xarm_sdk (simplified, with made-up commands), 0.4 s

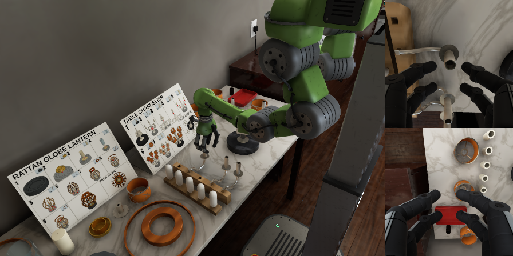R 393 -510 328, 0 0 -100, 0 100 0, 22, tips 18 -19 147, 18 19 147, -18 19 147, -18 -19 147. L 427 131 133, 0 0 -100, 0 -100 0, 36, tips 18 26 147, 18 -26 147, -18 -26 147, -18 26 147. Base. Camera -187 847 923, 57 -58 -58, -75 -65 -8
right.set_servo_cartesian([392.6, -509.6, 328.0, 179.9, -0.1, 180.0])
right.set_gripper_position(149)
right.move_thumb(18.4, -19.3, 146.7)
right.move_index(18.4, 18.7, 146.6)
right.move_middle(-18.4, 18.7, 146.6)
right.move_ring(-18.4, -18.7, 146.6)
left.set_servo_cartesian([427.0, 130.7, 133.2, -179.9, 0.1, 0.1])
left.set_gripper_position(240)
left.move_thumb(18.5, 25.8, 146.7)
left.move_index(18.4, -25.8, 146.9)
left.move_middle(-18.4, -25.7, 146.7)
left.move_ring(-18.4, 25.7, 146.7)
base.move(0.0, 0.0, 0.0)

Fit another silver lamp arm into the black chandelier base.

right.set_servo_cartesian([392.9, -509.5, 328.0, 180.0, -0.1, 180.0])
right.set_gripper_position(148)
right.move_thumb(18.4, -19.5, 146.3)
right.move_index(18.4, 18.6, 146.7)
right.move_middle(-18.4, 18.6, 146.7)
right.move_ring(-18.4, -18.6, 146.8)
left.set_servo_cartesian([427.6, 130.7, 90.4, -179.8, -0.3, -0.4])
left.set_gripper_position(239)
left.move_index(18.4, -25.7, 146.8)
